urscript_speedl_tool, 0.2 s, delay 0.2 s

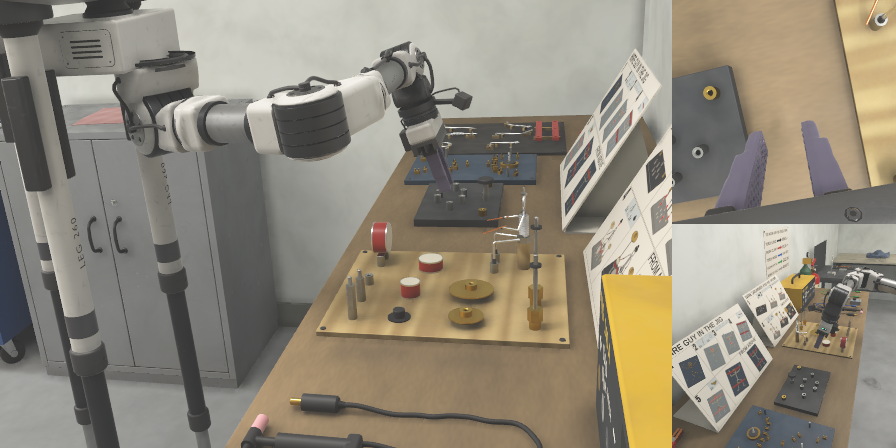R 163 419 1327, 30 95 -7, -24 0 -97, 30. Base. Camera 521, -3 34 94, 100 8 0

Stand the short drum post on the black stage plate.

speedl(in_tool([-0.075, 0.228, -0.020, 0.00, 0.00, 0.00]), a=5)
rq_move(187)
set_base([0.000, 0.000, 0.00])
